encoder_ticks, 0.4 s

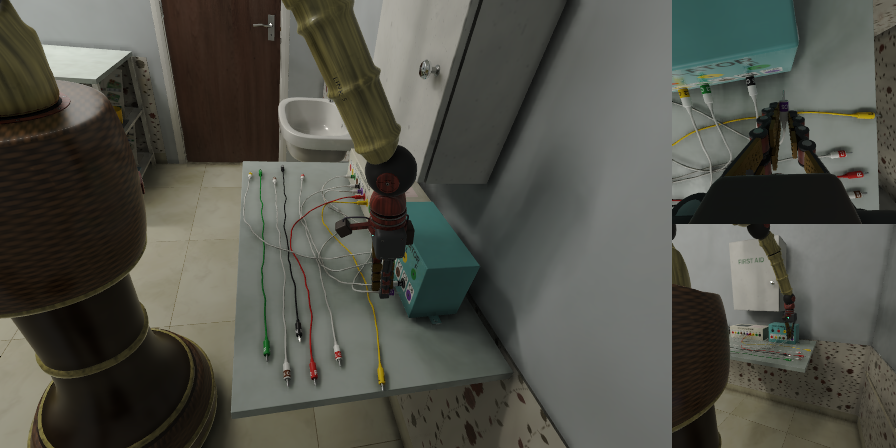R joints 38 50 32 65 6 24 -18, 591 -427 85, 15 -6 -99, -45 -89 -1, 11. Torso joints 381. Base. Camera 207 -769 604, 46 66 -60, 86 -50 11
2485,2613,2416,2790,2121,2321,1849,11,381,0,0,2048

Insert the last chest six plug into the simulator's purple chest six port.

2476,2672,2395,2733,2123,2351,1760,0,381,0,0,2048
